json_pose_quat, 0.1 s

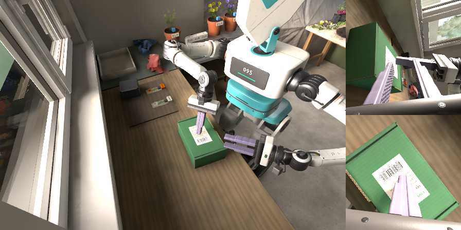R 461 10 110, 31 14 -94, 42 -91 0, 0. L 427 147 146, 43 -90 -10, -4 -14 99, 40. Base. Camera 834 404 818, -36 -58 -73, -79 61 -10
{"right": {"position": [0.461, 0.010, 0.110], "rotation": [0.037, -0.962, -0.213, -0.169], "gripper": 0.000}, "left": {"position": [0.427, 0.147, 0.146], "rotation": [0.645, 0.731, 0.129, 0.181], "gripper": 0.040}, "base": [0.000, 0.000, 0.000]}

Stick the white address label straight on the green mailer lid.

{"right": {"position": [0.462, 0.014, 0.104], "rotation": [0.039, -0.961, -0.213, -0.171]}, "left": {"position": [0.422, 0.159, 0.156], "rotation": [0.647, 0.730, 0.128, 0.180]}}
